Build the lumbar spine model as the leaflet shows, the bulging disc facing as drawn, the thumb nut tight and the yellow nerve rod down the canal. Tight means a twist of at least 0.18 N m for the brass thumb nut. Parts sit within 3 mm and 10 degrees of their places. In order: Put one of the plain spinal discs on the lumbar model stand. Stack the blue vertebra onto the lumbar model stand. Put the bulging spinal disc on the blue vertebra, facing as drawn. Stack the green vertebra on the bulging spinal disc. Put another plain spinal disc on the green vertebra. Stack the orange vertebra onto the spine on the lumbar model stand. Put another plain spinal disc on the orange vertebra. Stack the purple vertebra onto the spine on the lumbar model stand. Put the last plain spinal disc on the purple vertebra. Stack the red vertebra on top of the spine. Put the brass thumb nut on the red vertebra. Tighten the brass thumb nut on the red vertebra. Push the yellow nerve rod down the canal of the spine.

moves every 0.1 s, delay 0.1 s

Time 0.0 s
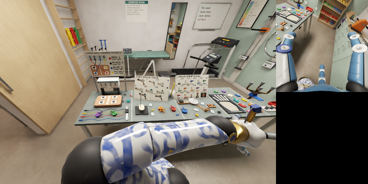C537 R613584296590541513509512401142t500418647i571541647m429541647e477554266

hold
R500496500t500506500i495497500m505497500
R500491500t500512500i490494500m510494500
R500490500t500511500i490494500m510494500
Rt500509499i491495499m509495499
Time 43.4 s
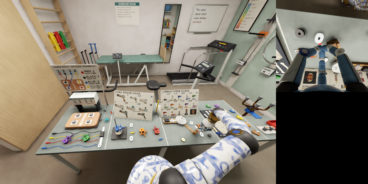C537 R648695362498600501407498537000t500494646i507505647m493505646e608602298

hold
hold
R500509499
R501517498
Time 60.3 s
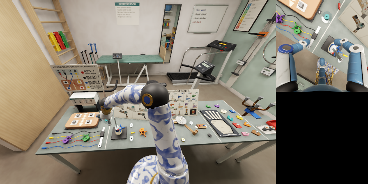C537 R438652365474593527597524510074t500455646i539523646m461523646e513551312

R500500500
hold
B502505500
B505514500
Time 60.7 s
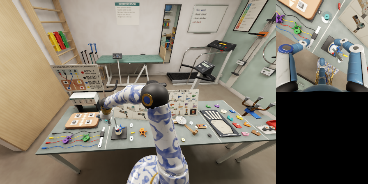C537 R438652365474593527597524510074t500455646i539523646m461523646e512551312

B508525500
B510535501
B513543501
B515550500
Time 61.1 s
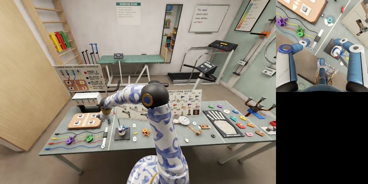C537 R437652365474593527597524510074t500455646i539523646m461523646e510551312

B517555500
B517558501
B518558501
B517557501
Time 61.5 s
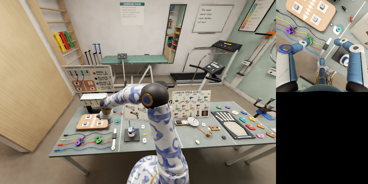C537 R438652365475593527597524510074t500455646i539523646m461523646e510551312

B516553501
B514548500
B512540500
B510531500
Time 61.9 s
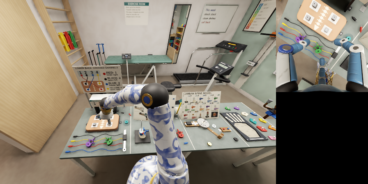C537 R438652365475593527597523510074t500455646i539523646m461523646e513551312

B507521501
B503511500
hold
hold
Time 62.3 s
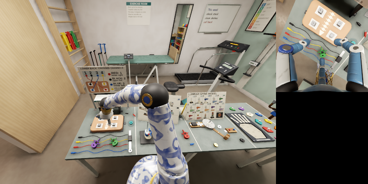C537 R438652365475593527597523510074t500455646i539523646m461523646e513551312

hold
hold
hold
hold
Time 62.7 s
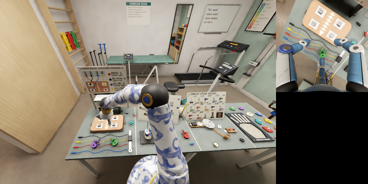C537 R438652365475593527597523510074t500455646i539523646m461523646e513551312

R502504497502493498500
R504509493504485495500
R507515488505476492500
R508519485506470491500
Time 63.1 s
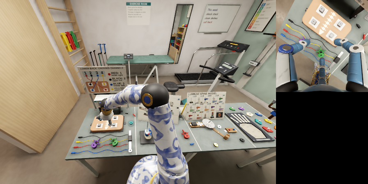C537 R439655364475593527595518525074t500455646i539523646m461523646e513551313

R510521484507467490500
R510521485507466490500
R509521485507465490500e504506510
R509522485507465490500e503507510
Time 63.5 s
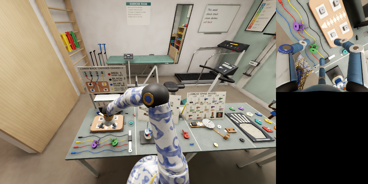C537 R443663357477594524574501568074t500455646i539523646m461523646e515553315

R509522485507465491500e502507509
R509522484507465491500e500507509
R509522484506466491500
R509522485505466491500
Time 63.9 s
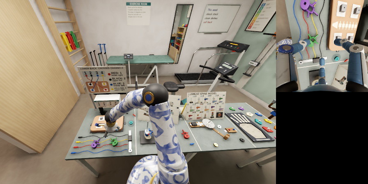C537 R446673351478595522530485594074t500455646i539523646m461523646e515556319

R509522486504466490500
R508522487504466490500
R507521487503466490500
R507521487501467490500e502519518
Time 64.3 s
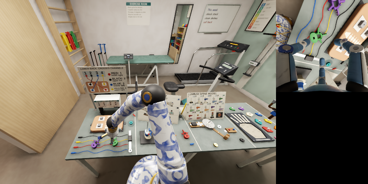C537 R450683345482597518479479595074t500455646i539523646m461523646e514561324

R508520488500468491500
R507519490499470492500
R505516491499475493500
R503511493499482495500
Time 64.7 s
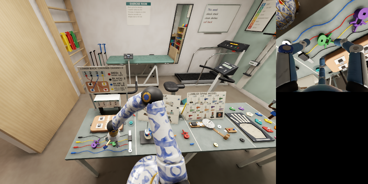C537 R453691340489599510437485576074t500455646i539523646m461523646e514568331

R502505496499490498500
hold
R501500500
hold
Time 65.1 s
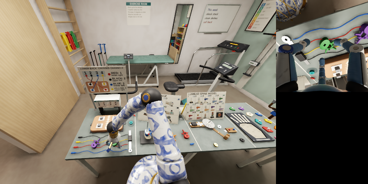C537 R454693338491599508427488568074t500455646i539523646m461523646e514570332

R500502501
R501510504500501499500
R501519507
R501521506500501500500
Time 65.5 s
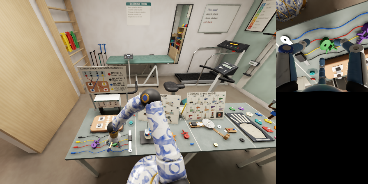C537 R454697340492599508428489568074t500455646i539523646m461523646e513573334

R501517503e495512506
R501514501e495510505
R500513500e494509504
R500513500e493509503
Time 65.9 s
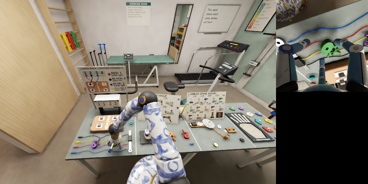C537 R454703341491599508428488569074t500455646i539523646m461523646e511577335

R500512500e494507502
R500508500e496504501
Re499502501
hold
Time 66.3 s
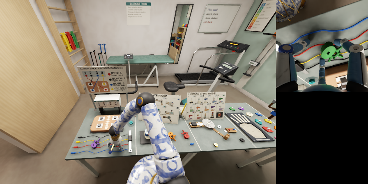C537 R454708341491599508428488569074t500455646i539523646m461523646e509580337

hold
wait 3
R499500500500501500500
hold
hold
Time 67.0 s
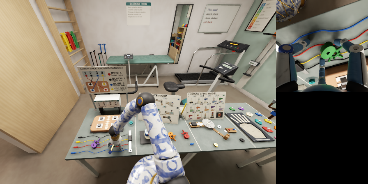C537 R454708341491599508429488569074t500455646i539523646m461523646e509580337

hold
Rt500505500i495497500m504497500
Rt500511500i490494500m509494500
Rt500512500i490494500m510494500
Rt500512500i490494500m510494500
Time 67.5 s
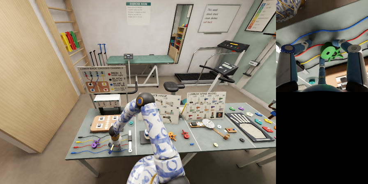C537 R454708341491599508429488569057t500465647i532518647m468518646e509580337

Rt500512500i500501500m499501500
Rt500512500i500501500
Rt500500499i494498498m506498498
Rt500499498i489494497m511494497
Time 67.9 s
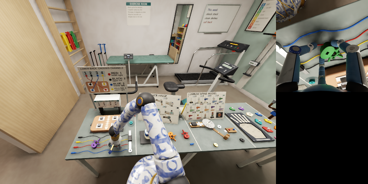C537 R454708341491599508429488569049t500477646i532518647m467518646e509580337

Rt500501497i486493496m514492496
hold
Rm513496497
Rt500501500
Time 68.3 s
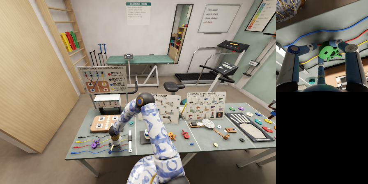C537 R454708341491599508429488569044t500477644i530513646m469513646e509580337

hold
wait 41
R500488499
R501476500
R504468501501504501500
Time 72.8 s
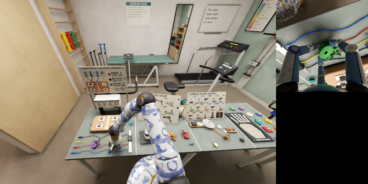C537 R454705341491599508429488569043t500478644i531513646m469513646e509579336

R508466502501509502500
R515462502501518503500
R522459503501527505500e525462474
R526457503501532506500
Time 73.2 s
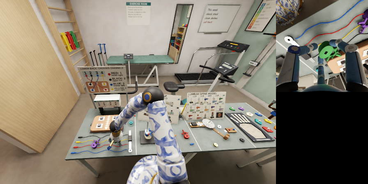C537 R460687342489598513449483584043t500478644i531513646m469513646e519562327

R527457504501533507500
R528457505501534508500
R529458505500534509500
R530458506499534508500
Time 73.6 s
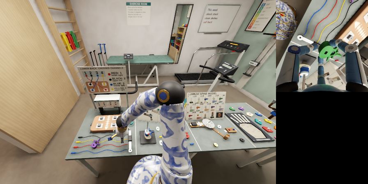C537 R471669344485596521496478597043t500478644i531513646m469513646e529546308

R531457507498535507500
R533458508496536506500e518481450
R535460508495535505500e509485450
R537463508494534503500e493488450
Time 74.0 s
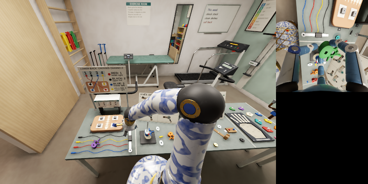C537 R485651346487596525546484587043t500478644i531513646m469513646e535537286

R537465508493534501500
R536467508493534500500e458496456
R535468507494534500500e462500468
R534471507494533499500e479501485
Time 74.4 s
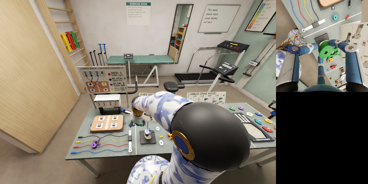C537 R498638349495598521578491562043t500478644i531513646m469513646e525535271

R533479506493533497500e498501503
R530494506492531495500e535499526
R526506506492528495500e564502544
R521512506494522495500e559507546
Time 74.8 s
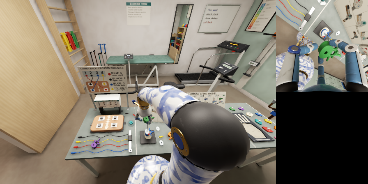C537 R512633350506599510597492521043t500478644i531513646m469513646e526535271

R513514504495516494500
R505509502497509496500
R502504501
hold
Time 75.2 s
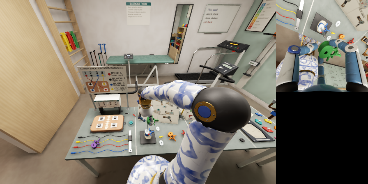C537 R517638352513599502599487502043t500478644i531513646m469513646e542538286

hold
hold
hold
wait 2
R498506507500500498500
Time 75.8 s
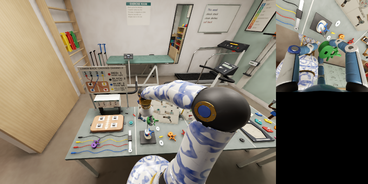C537 R517638352513599502599487502043t500478644i531513646m469513646e542538286

R497513514500500496500
R497515514
R498511509500499498500
R498508503
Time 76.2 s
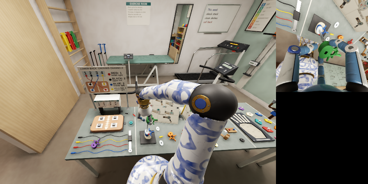C538 R516642355517599501599483502043t500478644i531513646m469513646e545541295

R499507501
R500506501
R500505500
R500505499
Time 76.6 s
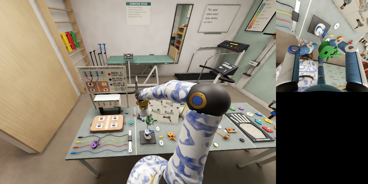C537 R516646357518598502598482502043t500478644i531513646m469513646e546542299

R500505499
R500503500
hold
hold
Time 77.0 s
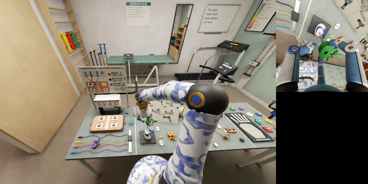C537 R516647357518598502598482503043t500478644i531513646m469513646e546543300

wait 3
R500504500t500499500i488498497m512498497
R500508500t500498501i489499498m510499498
R500511500t500497501i490499498m509500498
R500511499i491500498e504505509
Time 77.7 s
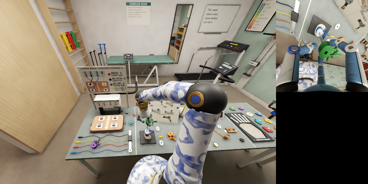C537 R516650357518598502598482502044t500477644i531513646m469513646e546544301

R500513499i491500498m508500499
R500515499t500499500i492500498
R500516499500500498500m507500499
R500516499500500496500t500499501
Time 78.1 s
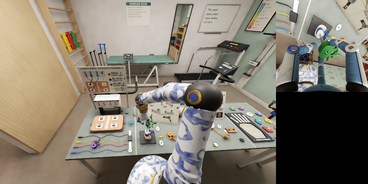C537 R516656357519598502598481502046t500475645i532514646m469513646e547546306

R500517500500500495500
R499517500500500493500
R499517500501500492500m506501499
R499517499501500492500
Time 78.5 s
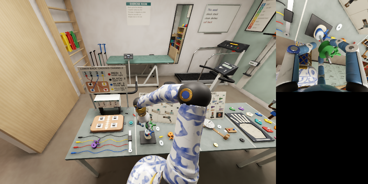C537 R516663357527596501596473503047t500474646i532513646m469513646e543550313

R500518499500500494500i492500499
R500520499500500495500e494514519
R500525499
R500528499
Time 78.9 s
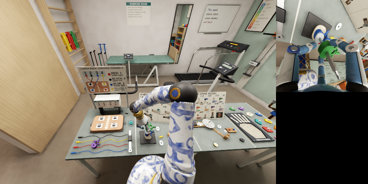C537 R516671357535594502593465502047t500474646i532514646m469514646e539556321

R500524499
R500516499t500499500
R500510499
R500507499
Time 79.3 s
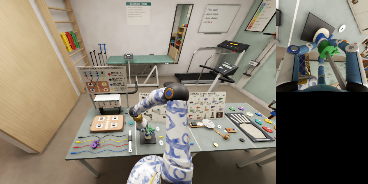C537 R516680357536593502593464502047t500474646i532514647m470514646e538560326

R500504500
hold
hold
hold
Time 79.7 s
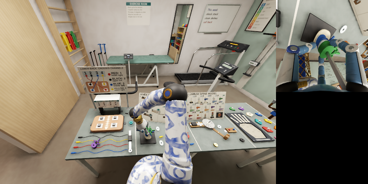C537 R516682357536593502593464502048t500473646i532514647m470514646e537561326

Rt500497500i495501499m503501499
Rt500490501i500504500m498504500
Rt500486501i504506500m495506500
R501500499i504507500m494506501
Rt500494500i504505499m495504500
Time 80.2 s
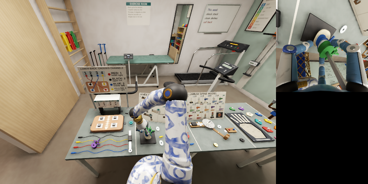C537 R516682357536593502593464502061t500462647i534518647m467519646e537561326

R500500500i502502500m498502500
hold
hold
hold
R496489500
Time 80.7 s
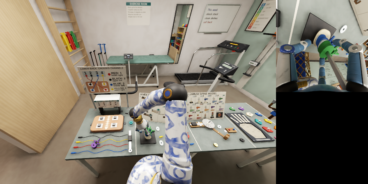C537 R516682357536593502593464502069t500458647i537522647m464521647e537561326

R490478500
R480471500e497490489
R473471503501500501500t500499500m499500500e495492492
R475479515504500506500e499494494
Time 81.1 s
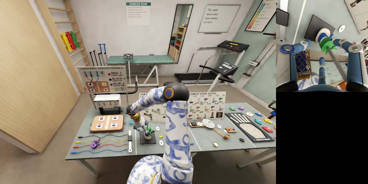C537 R508671357535594503594465502069t500458647i537522647m463521647e536556322

R481488527508500511500e506496496
R489497534509499514500e512500498
R495502536510499514500e514502499
R498505537511499514500e516503501
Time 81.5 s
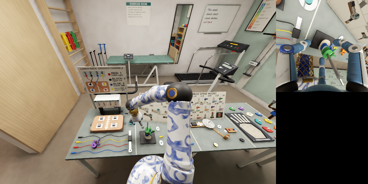C537 R503669370519597514598481500070t500457647i537522647m463521647e540556321

R499505538511499515500
R502508540511499515500
R507512542511500514500
R519518540510500511500
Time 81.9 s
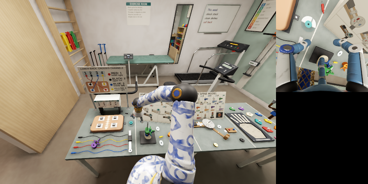C537 R503672387500596529600500499070t500457647i537522647m463521647e546559324

R531524534507501507500e522520512
R542527519500502502500
R549528502494502499500
R550525486489502498500
